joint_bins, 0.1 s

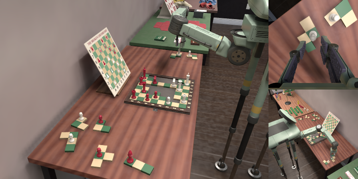R joints 11 105 93 87 75 88 27, 548 -464 98, 0 0 -100, -82 57 0, 36. Torso joints 617. Base. Camera 512 1240 731, 19 -83 -53, -97 -22 1

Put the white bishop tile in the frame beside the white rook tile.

128 126 130 129 130 126 128 77 128 128 128 128
